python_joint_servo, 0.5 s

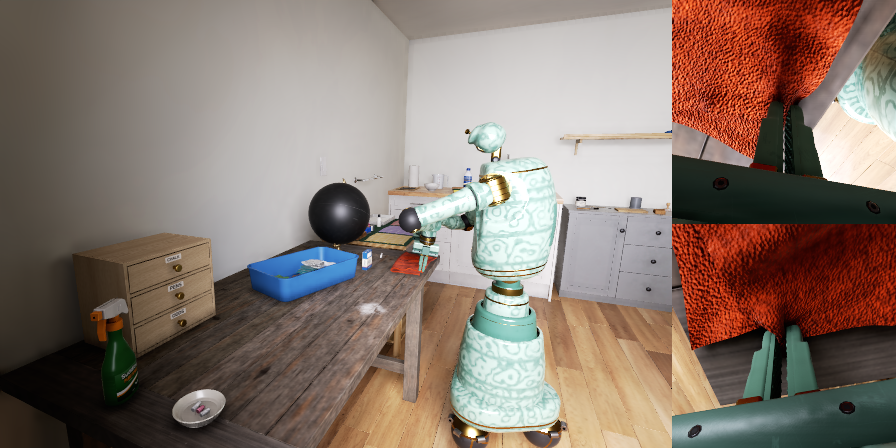R joints 37 31 -48 116 90 -134 12, 406 -159 14, 5 0 -100, 100 6 5, 7. L joints 79 28 -105 122 83 -99 54, 357 87 16, 14 2 -99, -96 -23 -14, 4. Torso joints 278. Base. Camera 23 1704 539, 42 -89 -19, -90 -43 0
right.servo_j([0.644, 0.542, -0.841, 2.022, 1.564, -2.339, 0.218])
right.gripper.move(0.007)
left.servo_j([1.377, 0.494, -1.830, 2.134, 1.453, -1.728, 0.946])
left.gripper.move(0.004)
torso.move(0.278)
base.move(0.000, 0.000, 0.000)

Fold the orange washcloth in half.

right.servo_j([0.669, 0.548, -0.854, 2.031, 1.604, -2.363, 0.253])
right.gripper.move(0.006)
left.servo_j([1.388, 0.504, -1.820, 2.133, 1.486, -1.714, 0.895])
